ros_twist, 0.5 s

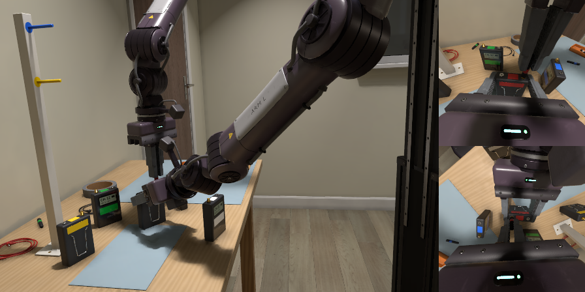R 487 -153 908, 1 1 -100, 66 75 1, 8. L 506 -141 854, 59 -70 -40, -76 -65 1, 65. Base. Camera 400 689 1145, -7 -97 -22, -99 9 -6

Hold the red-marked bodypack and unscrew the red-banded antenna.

right_twist: {linear: {x: 0.000, y: 0.000, z: 0.001}, angular: {x: -0.01, y: 0.00, z: -0.23}}
right_gripper: {position: 0.021}
left_twist: {linear: {x: 0.000, y: 0.000, z: 0.000}, angular: {x: 0.00, y: 0.00, z: 0.00}}
left_gripper: {position: 0.055}
cmd_vel: {linear: {x: 0.000, y: 0.000}, angular: {z: 0.000}}
